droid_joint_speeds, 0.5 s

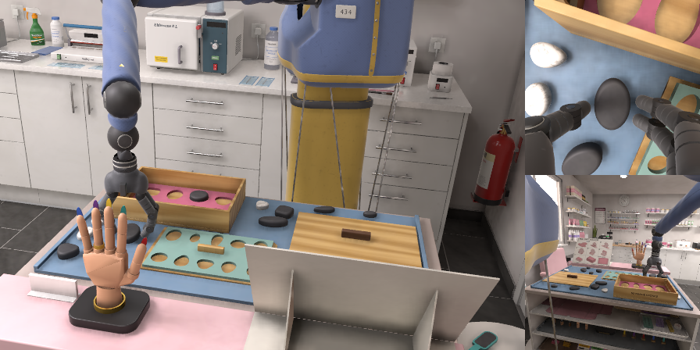R joints 89 71 -119 84 -60 2 17, 662 -715 880, 0 0 -100, 4 100 0, 64, tips 0 -44 176, 15 43 178, -15 42 178. Torso joints 871. Base. Camera 1942 -504 1629, -90 10 -42, 9 99 5

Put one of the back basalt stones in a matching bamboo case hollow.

[-0.02, -0.01, 0.00, -0.01, 0.02, 0.00, 0.00, 0.58, 0.000, 0.004, 0.000, 0.000, -0.005, 0.000, 0.000, -0.004, 0.000, 0.000, 0.000, 0.000, 0.000]
